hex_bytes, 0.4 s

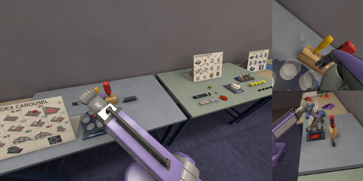R -261 510 408, 0 100 0, -18 0 98, 60, tips 15 10 122, 24 84 123, 6 84 123, -9 31 77, -18 31 68. Base. Camera 644, 0 67 74, 100 0 0

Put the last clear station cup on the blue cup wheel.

8008037B78008008005D28008008008008008008008008008038088127FE80881A800800800
